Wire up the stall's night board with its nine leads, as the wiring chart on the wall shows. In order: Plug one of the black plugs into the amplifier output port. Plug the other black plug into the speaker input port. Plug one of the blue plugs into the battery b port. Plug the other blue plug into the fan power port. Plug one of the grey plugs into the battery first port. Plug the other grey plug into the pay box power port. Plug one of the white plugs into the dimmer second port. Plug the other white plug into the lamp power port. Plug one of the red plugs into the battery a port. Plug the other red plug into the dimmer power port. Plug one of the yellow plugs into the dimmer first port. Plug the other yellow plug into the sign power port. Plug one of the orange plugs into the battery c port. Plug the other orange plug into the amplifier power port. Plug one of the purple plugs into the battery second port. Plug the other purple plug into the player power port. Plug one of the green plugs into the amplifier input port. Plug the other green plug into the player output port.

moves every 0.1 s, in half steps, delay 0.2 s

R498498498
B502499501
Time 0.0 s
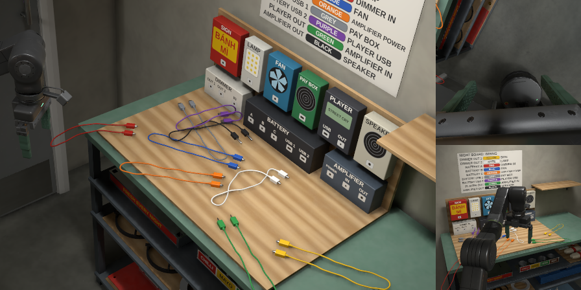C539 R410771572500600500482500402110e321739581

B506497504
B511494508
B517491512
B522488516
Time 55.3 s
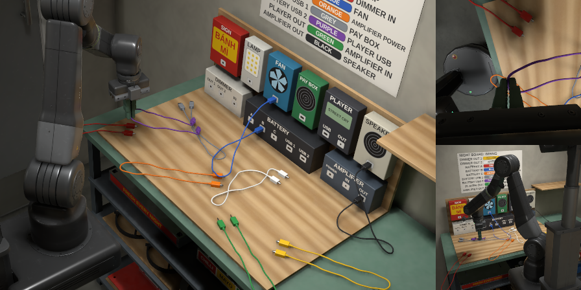C539 R457807650502600497585499553003e431683592

R431536442496500499500
R436542443496500499500
R438550444496498499500
R441558450
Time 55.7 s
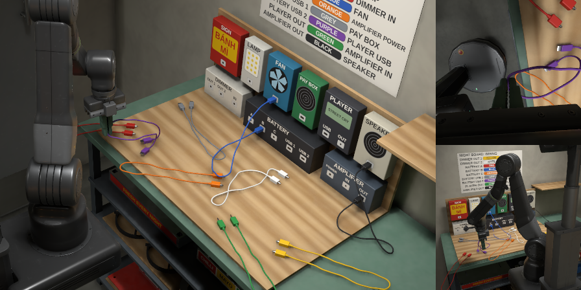C539 R442815637504600494584500554003e424681588

R447566455498500498500
R456566461
R469562470
R479550478
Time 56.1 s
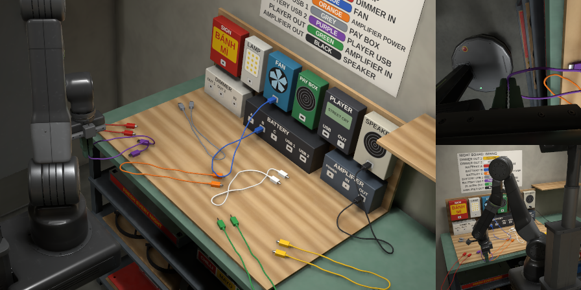C539 R429828626506599492584499554003e417684594

R487534487
R494518493
R499506496
hold
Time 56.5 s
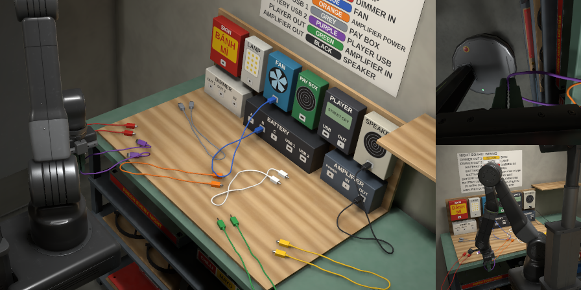C539 R425838622506599492584500554003e410690605

hold
hold
hold
R502500500
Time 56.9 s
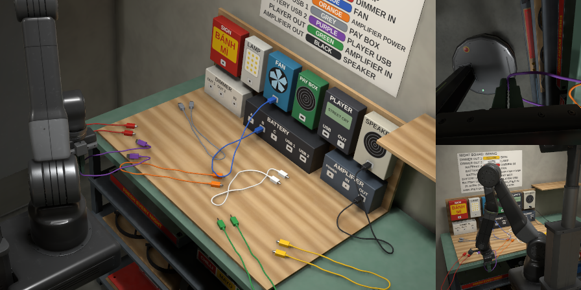C539 R425839622506600492584500554003e410691606

hold
R502500500
R502500500
hold
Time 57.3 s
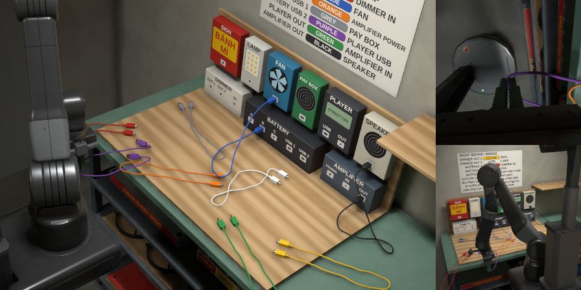C539 R425839622506600492584500554003e410691606

hold
R502500498500500500525
hold
hold
hold
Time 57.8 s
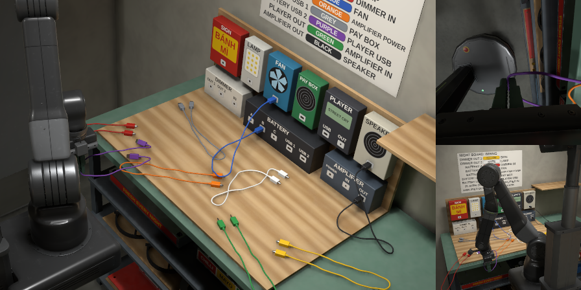C539 R425839622506600492584500554003e410691606

hold
hold
R502496500
R509482510
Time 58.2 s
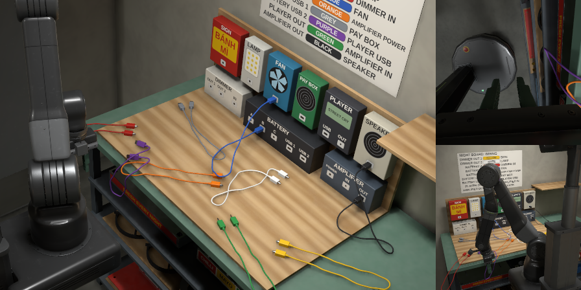C539 R425839622506600492584500554028e410691606

R520470524503500503500
R544464549508502506500
R565466578512502508500
R574472592514502507500
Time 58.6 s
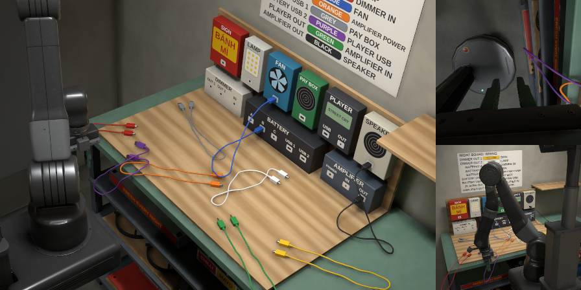C539 R427836625505600493584500554028e413689603

R577478595514504507500
R579484597514504507500
R582486598514504507500
R579488597514502507500
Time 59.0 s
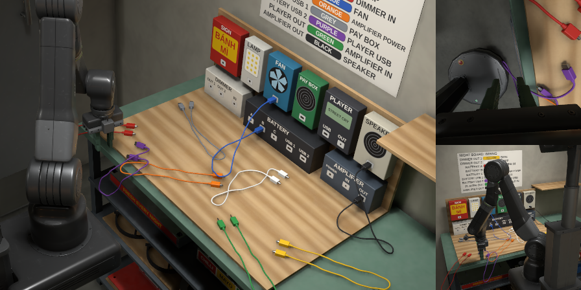C539 R442829644498600502585500552028e426689603

R579488597516502509500
R579490597516504509500
R579492597516504507500
R579492597516504507500
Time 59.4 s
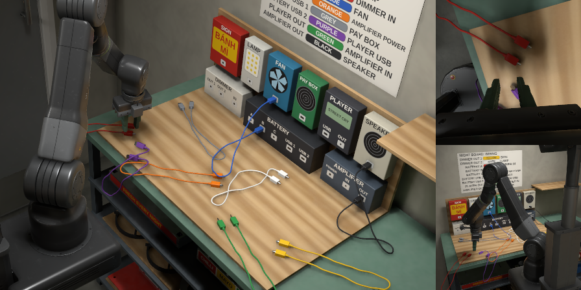C539 R460827666492599513586501551028e438694610

R579492597516504507500
R579492597516502507500
R577492595516502507500
R568494583514504507500
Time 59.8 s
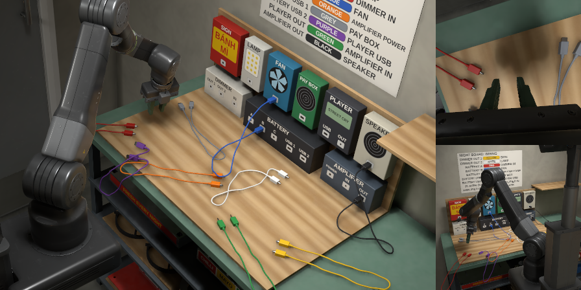C539 R478825689487596524588500548028e449703619

R557494569512504506500
R542494550509502504500
R525496529507500503500
R513498511
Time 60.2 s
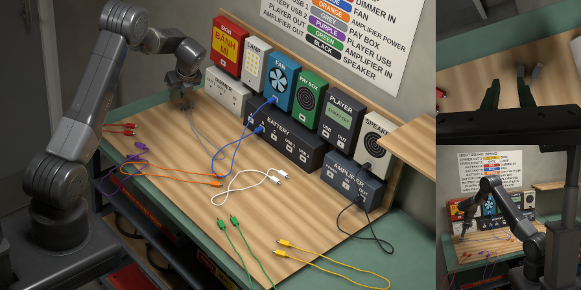C539 R494824708482593533589500546028e459715627

hold
R498498498
hold
hold
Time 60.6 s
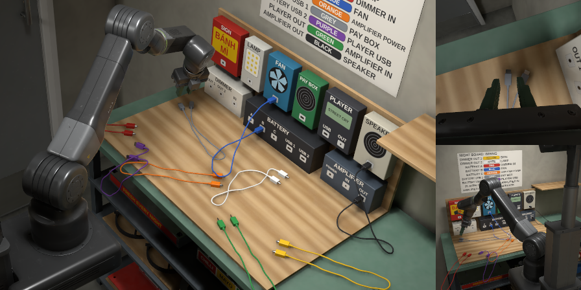C539 R497824712481591536589500546028e462718628

hold
R499496496
hold
R499498496
